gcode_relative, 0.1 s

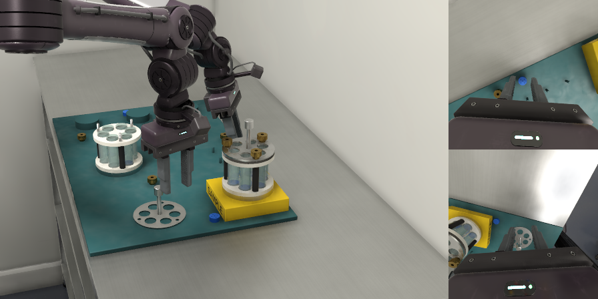R 450 -334 132, -1 0 -100, -94 -34 1, 35. L 676 -20 48, 22 -13 -97, -51 -86 0, 33. Base. Camera 173 -1420 748, 29 85 -44, 95 -32 0

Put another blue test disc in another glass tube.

G4 P0
